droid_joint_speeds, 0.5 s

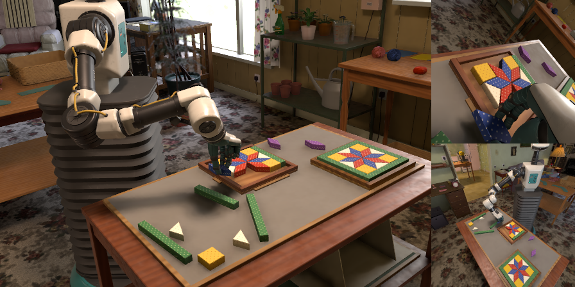R joints 10 55 102 87 -81 -54, 420 -381 91, 0 0 -100, 42 91 0, 23, tips 15 28 124, 24 69 126, 6 64 124, -10 42 56, -22 42 51. Torso joints 321. Base. Camera 486 -1479 656, -7 91 -41, 100 5 -5

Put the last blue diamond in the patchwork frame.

[0.19, -0.66, 0.08, -1.08, 0.01, 0.93, 0.91, 0.000, 0.000, 0.000, 0.000, 0.000, 0.000, 0.000, 0.000, 0.000, 0.000, 0.000, 0.000, 0.000, 0.000, 0.000, 0.000, 0.000, 0.000, 0.000]
